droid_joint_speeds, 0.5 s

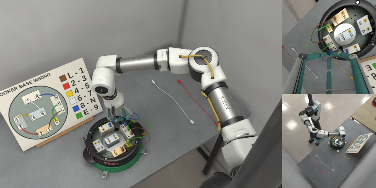R joints 106 20 -112 78 -83 89 -156, 575 -87 144, 0 -27 -96, 86 50 -13, 12, tips 0 -14 198, 10 6 198, -10 6 198. Torso joints 361. Base. Camera -43 218 1127, 54 -34 -77, -52 -85 1

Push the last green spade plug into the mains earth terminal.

[-0.06, -0.01, -0.02, -0.01, -0.04, -0.05, 0.01, 0.89, 0.000, 0.000, 0.000, 0.000, 0.000, 0.000, 0.000, 0.000, 0.000, 0.000, 0.000, 0.000, 0.000]
